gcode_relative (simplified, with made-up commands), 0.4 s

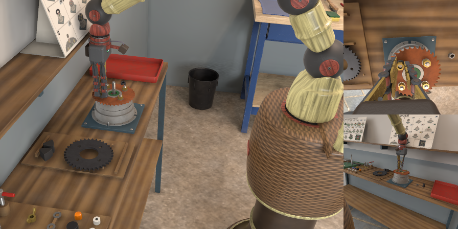R 723 19 127, 0 0 -100, -1 -100 0, 16. Base. Camera 373 1166 800, 7 -84 -54, -99 -12 6

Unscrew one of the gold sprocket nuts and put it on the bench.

G91 G1 X-2.1 Y-1.2 Z23.1 A-0.2 B-4.3 C0.1 S10.5
